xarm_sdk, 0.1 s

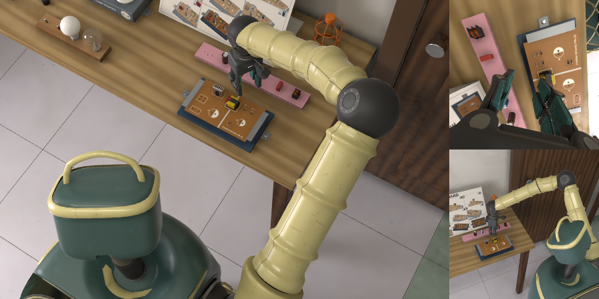R 681 125 893, -1 0 -100, -84 54 1, 47. Camera -65 -340 2360, 33 25 -91, 52 -85 -5
arm.set_servo_cartesian([680.9, 125.0, 892.9, 179.6, -0.4, -122.6])
arm.set_gripper_position(355)

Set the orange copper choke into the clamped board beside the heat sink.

arm.set_servo_cartesian([712.0, 70.2, 890.7, 180.0, -0.7, -147.6])
